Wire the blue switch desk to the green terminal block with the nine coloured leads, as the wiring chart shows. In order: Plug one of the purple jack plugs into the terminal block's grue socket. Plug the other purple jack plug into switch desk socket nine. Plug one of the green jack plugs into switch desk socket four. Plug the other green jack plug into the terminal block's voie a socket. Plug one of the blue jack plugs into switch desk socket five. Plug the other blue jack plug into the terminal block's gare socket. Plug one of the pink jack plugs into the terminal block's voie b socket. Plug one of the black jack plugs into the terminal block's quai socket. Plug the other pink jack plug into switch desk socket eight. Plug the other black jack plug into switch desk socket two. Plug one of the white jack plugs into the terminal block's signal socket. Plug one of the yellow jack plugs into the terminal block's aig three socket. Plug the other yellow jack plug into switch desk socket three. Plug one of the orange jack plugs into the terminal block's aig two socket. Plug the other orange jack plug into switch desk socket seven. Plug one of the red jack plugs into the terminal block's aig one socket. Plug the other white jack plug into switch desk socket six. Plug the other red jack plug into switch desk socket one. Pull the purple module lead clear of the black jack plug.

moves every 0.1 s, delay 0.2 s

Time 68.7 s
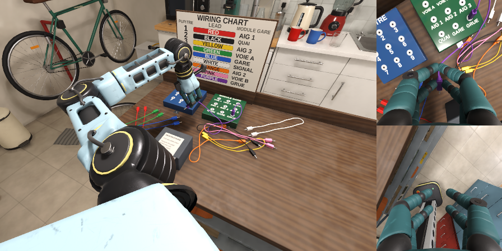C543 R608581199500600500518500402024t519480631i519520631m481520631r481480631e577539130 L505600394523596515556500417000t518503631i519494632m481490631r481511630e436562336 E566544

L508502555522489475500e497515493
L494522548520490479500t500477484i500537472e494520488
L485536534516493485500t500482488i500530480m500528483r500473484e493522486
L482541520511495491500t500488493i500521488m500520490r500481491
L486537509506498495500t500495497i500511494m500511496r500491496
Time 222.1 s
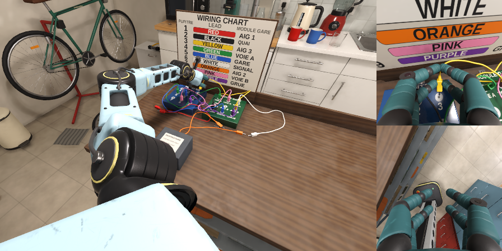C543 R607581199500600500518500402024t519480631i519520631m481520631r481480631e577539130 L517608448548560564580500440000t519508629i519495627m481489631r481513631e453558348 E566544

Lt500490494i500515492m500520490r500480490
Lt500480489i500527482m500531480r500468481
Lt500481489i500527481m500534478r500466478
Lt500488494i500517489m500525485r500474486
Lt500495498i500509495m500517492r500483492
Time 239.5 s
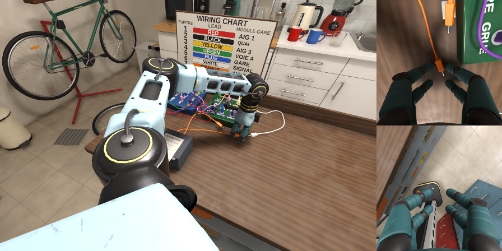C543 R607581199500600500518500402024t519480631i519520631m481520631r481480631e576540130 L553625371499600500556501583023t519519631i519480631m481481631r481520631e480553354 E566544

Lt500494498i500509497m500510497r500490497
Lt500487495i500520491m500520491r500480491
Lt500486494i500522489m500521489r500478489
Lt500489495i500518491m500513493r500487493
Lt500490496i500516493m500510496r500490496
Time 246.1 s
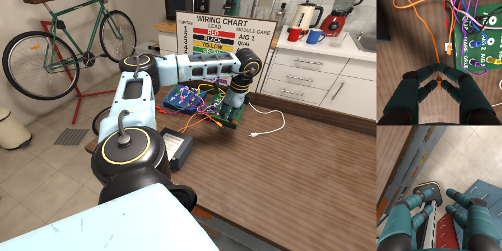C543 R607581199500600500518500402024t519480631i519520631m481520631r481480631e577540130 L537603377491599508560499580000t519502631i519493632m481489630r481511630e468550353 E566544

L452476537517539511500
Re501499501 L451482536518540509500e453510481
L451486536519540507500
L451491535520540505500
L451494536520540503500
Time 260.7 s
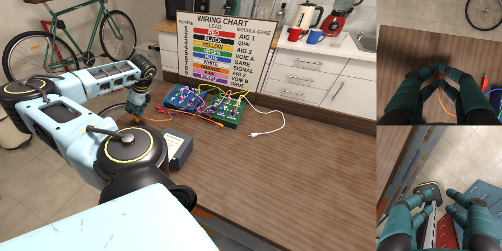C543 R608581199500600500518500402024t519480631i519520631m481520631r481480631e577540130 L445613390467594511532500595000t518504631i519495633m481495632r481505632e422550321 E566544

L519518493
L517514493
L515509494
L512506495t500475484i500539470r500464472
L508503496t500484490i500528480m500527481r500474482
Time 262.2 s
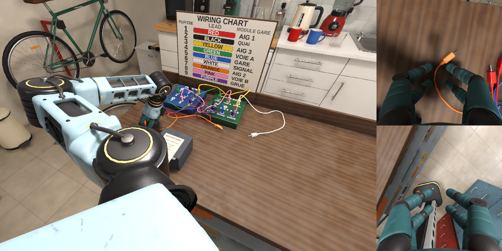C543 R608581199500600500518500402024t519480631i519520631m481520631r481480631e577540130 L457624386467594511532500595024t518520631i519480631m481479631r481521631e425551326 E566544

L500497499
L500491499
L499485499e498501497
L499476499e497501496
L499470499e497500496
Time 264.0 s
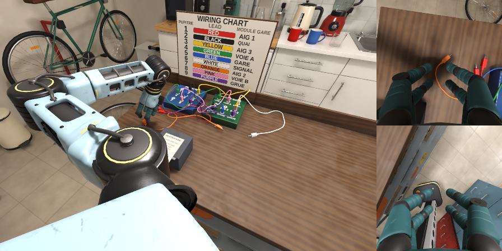C543 R608581199500600500518500402024t519480631i519520631m481520631r481480631e577540130 L457610386467594511532500595024t518520631i519480631m481480631r481521631e424551324 E566544

L500489499t500495500i500505500m500505500r500496500
L504478499500502500500
L517468499500509499500t500495500i500505500m500505500r500496500
L531465499499519497500t500495500i500505500m500505500r500496500e506500509
L546471499498529496500t500495500i500505500m500505500r500496500e510503514
L554480500497535496500t500496500i500505500m500505500r500496500
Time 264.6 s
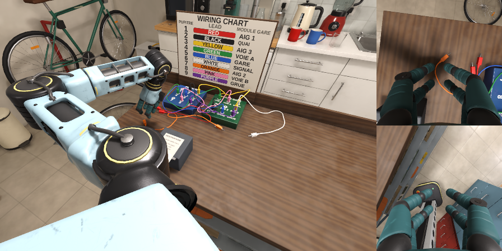C543 R608581199500600500518500402024t519480631i519520631m481520631r481480631e577540130 L458606386468594511534500594016t518516631i519484631m481484631r481518631e424550324 E566544

L558490500496539496500i500503500r500496500
L558496500495541496500m500501500r500499500
L556500499495543496500t500496499i500507498m500506498r500494498
L556501498495543496500t501500500i500501500m500501500r500498500e518502520
L555503498494543496500t500501500i500499500e522503520
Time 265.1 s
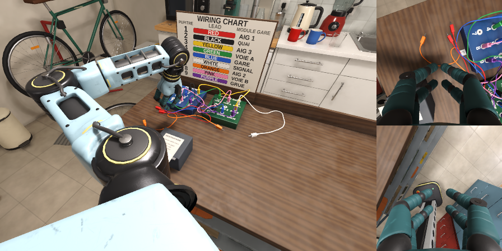C543 R608582199500600500518500402024t519480631i519520631m481520631r481480631e577540130 L479597387479596520571501570004t518510631i519490631m481490631r481512631e430550331 E566544

L556504498494543497500m500498501e526502522
L557506498494543498500e531501524
L559508497494543499500
L560513496494541499500
L559519495494539500500
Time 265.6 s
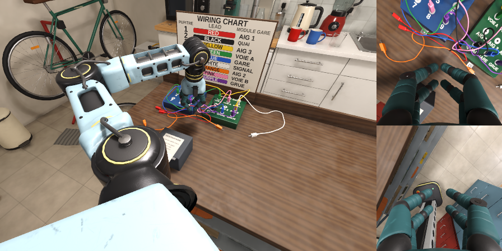C543 R608581199500600500518500402024t519480631i519520631m481520631r481480631e577540130 L506599387497598518600501509003t518510631i519490631m481491631r481510631e440551341 E566544

L551527495495533500500
L541533495497526500500
L526532496499516500500
L513528498500508500500
L504519499
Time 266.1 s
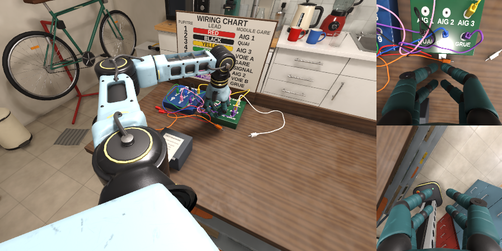C543 R607581199500600500518500402024t519480631i519520631m481520631r481480631e577540130 L529607385503600508590500457004t518510631i519490631m481491631r481510631e456551350 E566544

L501511499
hold
hold
hold
hold
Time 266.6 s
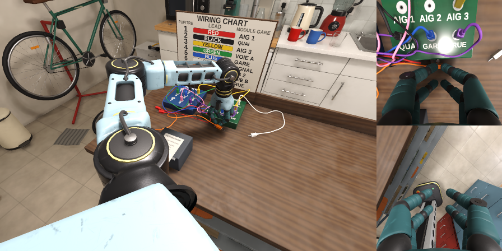C543 R607581199500600500518500402024t519480631i519520631m481520631r481480631e577540130 L532615384504600508587501451004t518510631i519490631m481491631r481510631e460552351 E566544

L499507499
L499515499
L499521500
L499521500
L498518499
L499514499
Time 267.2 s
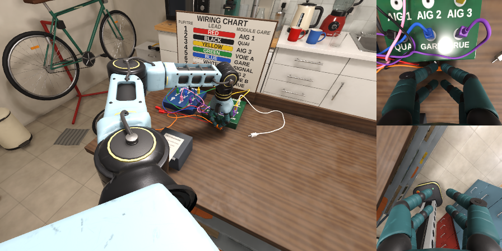C543 R607581199500600500518500402024t519480631i519520631m481520631r481480631e577540130 L532619384504600508587500451004t518510631i519490631m481491631r481510631e460552351 E566544

L499510499
L499506499
L498502496500501499500
L498502493500503499500
L496502489500504500500
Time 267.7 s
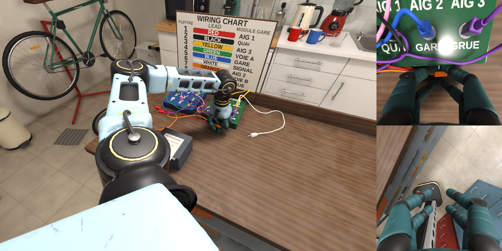C543 R607581199500600500518500402024t519480631i519520631m481520631r481480631e577540130 L532625385504600508587501451004t518510631i519490631m481491631r481510631e461553351 E566544

L495502486500505500500i500499501
L494501484500506500500
L494500482499506500500
L494500482499506500500
L494500482499506500500
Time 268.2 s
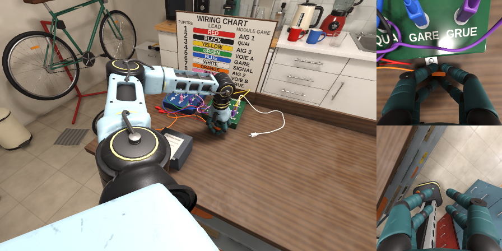C543 R607581199500600500518500402024t519480631i519520631m481520631r481480631e577540130 L531626381505600508584500446004t518510631i519490631m481491631r481510631e458552350 E566544

L495500483500506500500
L496498486500505500500m500499500
L497489492500504500500
L499478498500500500500t500506500i500494499m500492500r500506500
L499474503500489500500t500510500i500490499m500489500r500510500
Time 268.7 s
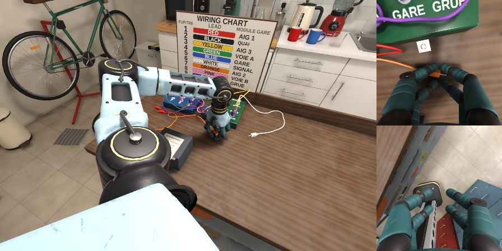C543 R607581199500600500518500402024t519480631i519520631m481520631r481480631e577540130 L529626374506600507579500439004t518510631i519490631m481491631r481510631e455552349 E566544

L499477505499477500500i500491500m500491500
L497484505499466500500
L496489505499460500500
L495492504500456501500
L494493503500455501500
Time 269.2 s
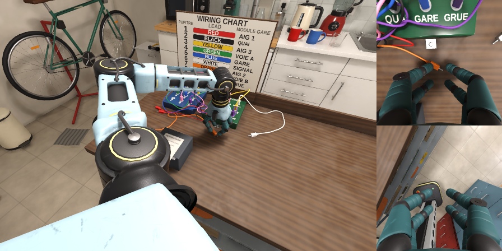C543 R607581199500600500518500402024t519480631i519520631m481520631r481480631e577540130 L529618374504600508590500456023t518519631i519481631m481481631r481519631e454551349 E566544

L494494502500455500500
L495494502499456500500
L495495502499457500500
L496495502499458500500
L497497502500462500500
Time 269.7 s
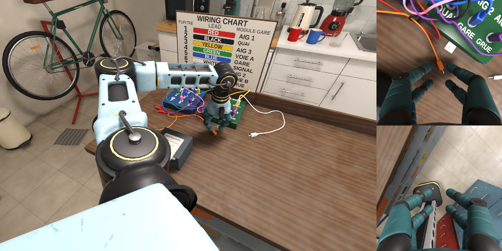C543 R607581199500600500518500402024t519480631i519520631m481520631r481480631e577540130 L526615376499600508598500519024t518520631i519480631m481480631r481520631e454551349 E566544

L498498501500468500500
L500501502500477500500
L501503503500484500500
L500503503
L500503501
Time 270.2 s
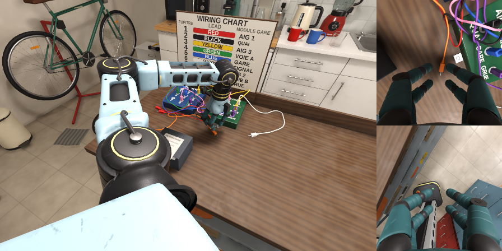C543 R607581199500600500518500402024t519480631i519520631m481520631r481480631e577540130 L525614377495600505575500566024t518520631i519480631m481480631r481520631e456551349 E566544

hold
hold
hold
L498506504505508504500
L497513508510515508500
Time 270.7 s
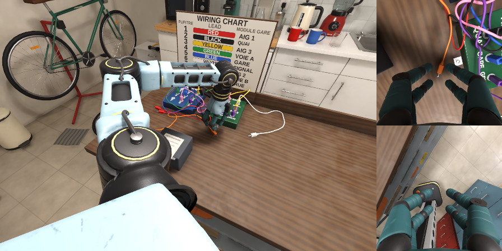C543 R607581199500600500518500402024t519480631i519520631m481520631r481480631e577540130 L526615378494600505570500571024t518520631i519480631m481480631r481520631e457551350 E566544

L496518510513520510500
L496519510513519509500
L497518506509514506500
L498516503t500496500i500505500m500505500r500496500
L498512501
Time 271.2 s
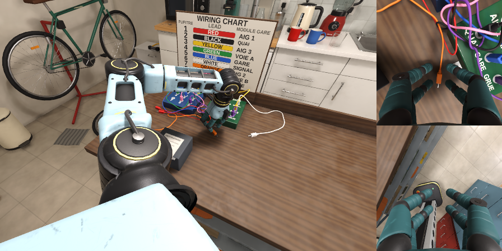C543 R607581199500600500518500402024t519480631i519520631m481520631r481480631e577540130 L525620381488598517581500559024t518520631i519480631m481480631r481520631e459552351 E566544

L499507500t500496500i500505500m500505500r500496500
L499503499501500500500t500496500i500505500m500505500r500496500
Lt500496500i500505500m500505500r500496500
L499501499500500500500t500496500i500505500r500496500
L499502499498500499500t500496500i500505500m500505500r500496500
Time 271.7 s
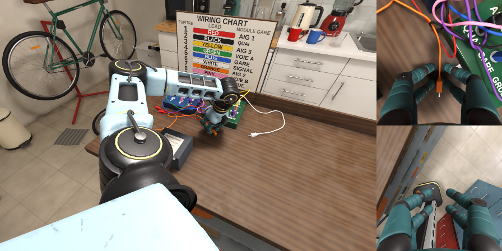C543 R607581199500600500518500402024t519480631i519520631m481520631r481480631e577540130 L524625383486596524586500551013t518515631i519486631m481485631r481516631e460553351 E566544

L497503498493500496500t500496500i500505500m500505500r500498500
L495504496487500492500t500496500i500505500m500500499r500501500
L494506494484500490500t500496500i500504500m500499500
L493506494483500490500t500496500i500503500
L494505496487500492500t500495498i500509496m500510497r500490497
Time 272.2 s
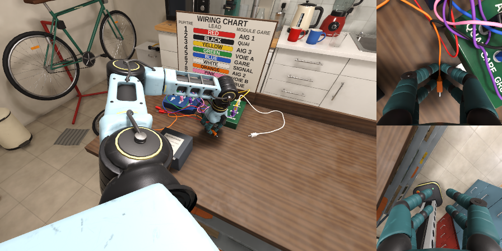C543 R608581199500600500518500402024t519480631i519520631m481520631r481480631e577540130 L524625382489598517586500551000t518509631i519493631m481488631r481514631e459552351 E566544

L496505498492500495500t500487493i500522488m500523490r500476490
Lt500479487i500533477m500533480r500465480
Lt500478486i500534474m500535477r500464477
L500503499499500500500
L500502499498500500500
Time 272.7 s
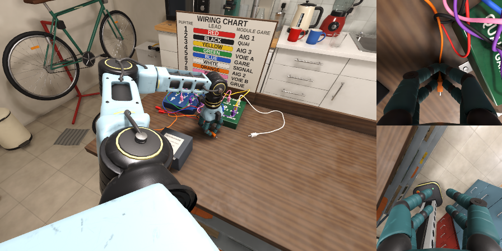C543 R608581199500600500518500402024t519480631i519520631m481520631r481480631e577540130 L522627380500600501586499551000t518506630i519495631m481491630r481513631e455551349 E566544

L500501499
L500497499
L500486500500500500500
L500472501502501501500
L500454506507505503500
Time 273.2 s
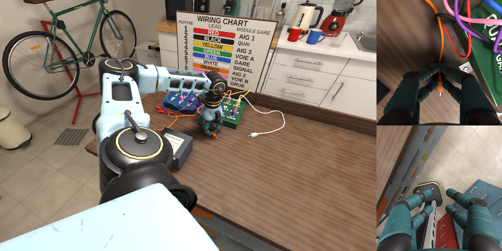C543 R608581199500600500518500402024t519480631i519520631m481520631r481480631e577540130 L522627380500600499586500551000t518505630i519496631m481491630r481512631e455551349 E566544

L500441513512511506500
L502436523517517508500
L503439533522521509500
L506447542526523509500
L509456547528525508500
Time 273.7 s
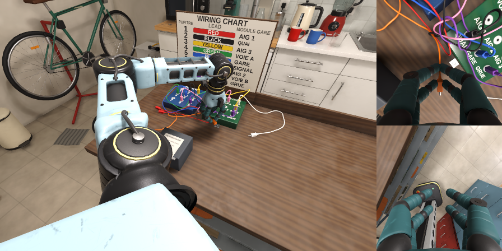C543 R607581199500600500518500402024t519480631i519520631m481520631r481480631e577540130 L522611383496600508590500544000t518505630i519496631m481491630r481512631e454550349 E566544

L513467551530526506500
L518476553531526504500
L524487553531526501500
L530497551530526499500
L536513539528524497500
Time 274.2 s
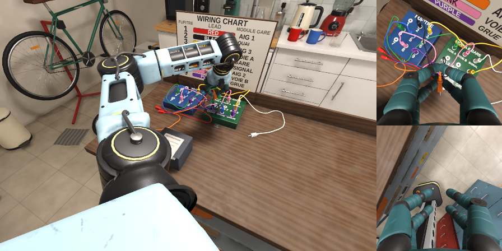C543 R607581199500600500518500402024t519480631i519520631m481520631r481480631e577540130 L527591405497587550600500507000t518505630i519496631m481491630r481512631e457550350 E566544

L539527524524521496500
L534538508517515496500t500482489i500530478m500531480r500467480
L525541498510510497500t500488493i500522486m500523487r500475487
L514537494t500494496i500513492m500515493r500484493
L506529495t500501499i500502498m500505498r500494498
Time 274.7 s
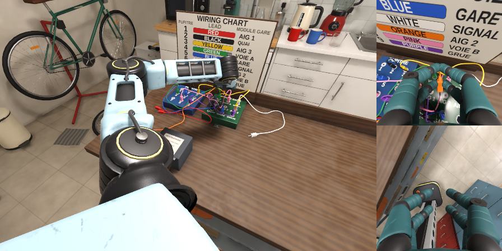C543 R607581199500600500518500402024t519480631i519520631m481520631r481480631e577540130 L542596421518564575597500476000t518505630i519496631m481491630r481512631e461552351 E566544

L502518497t500501500i500501499m500504499
L500510499t500501500i500501499m500505498r500494498
hold
hold
Lt500495498i500508496m500512495r500488496
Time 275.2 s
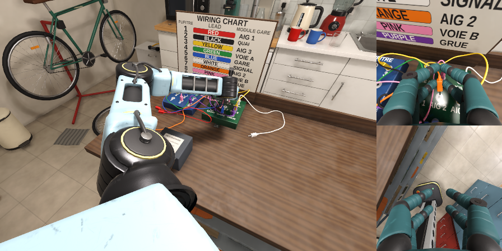C543 R607581199500600500518500402024t519480631i519520631m481520631r481480631e577540130 L545608420523560577596500472000t518508630i519495630m481489631r481513631e464555352 E566544

Lt500486493i500520487m500525487r500475487
Lt500484491i500523484m500528483r500471484
Lt500492496i500514492m500519491r500481491
L499499498501500500500t500499499i500504498m500509496r500490496
L498501497503500499500t500502501i500499500m500505498r500495498
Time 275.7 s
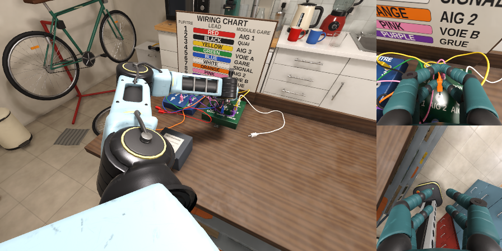C543 R607581199500600500518500402024t519480631i519520631m481520631r481480631e577540130 L545608420523560577596500471000t518507629i519496629m481490631r481512631e464555352 E566544

L497502496504500499500t500502501i500499500
L497503496
L498503497t500496498i500506497m500512495r500488495
L499504497t500487493i500519488m500525487r500475487
L499504496t500479487i500530478m500535476r500464477
